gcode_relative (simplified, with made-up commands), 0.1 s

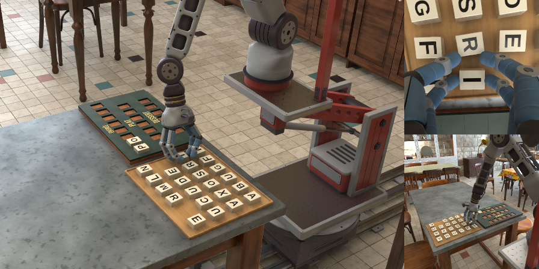R 754 194 34, 2 34 -94, 100 -3 1, 23, tips 18 -21 146, 18 18 145, -18 26 147, -18 -25 147. Base. Camera 1491 1342 936, -49 -70 -52, -83 55 4

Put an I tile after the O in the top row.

G91 G1 X3.3 Y-7.2 Z9.7 A-0.3 B-0.2 C-0.1 S34.4
